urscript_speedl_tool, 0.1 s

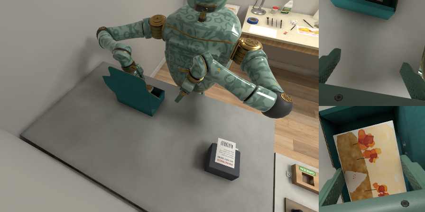R -110 601 572, 27 95 -13, -47 1 -88, 89. L 113 563 504, -28 95 15, 46 0 89, 99. Base. Camera 707, 0 80 60, 100 0 0

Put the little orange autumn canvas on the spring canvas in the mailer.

speedl(in_tool([-0.049, 0.004, 0.130, 0.00, 0.00, 0.00]), a=5) # right
rq_move(62) # right
speedl(in_tool([0.000, 0.000, 0.000, 0.00, 0.00, 0.00]), a=5) # left
rq_move(25) # left
set_base([0.000, 0.000, 0.00])
